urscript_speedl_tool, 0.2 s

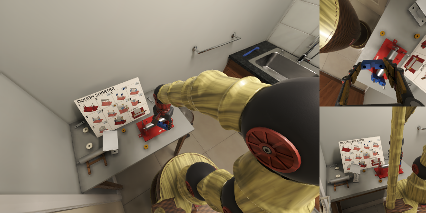R 20 679 342, 1 100 1, -89 0 47, 71. Base. Camera 1733, 0 82 57, 100 0 0

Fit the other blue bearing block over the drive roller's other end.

speedl(in_tool([0.086, 0.202, -0.098, -0.01, 0.00, 1.00]), a=5)
rq_move(136)
set_base([0.000, 0.000, 0.00])
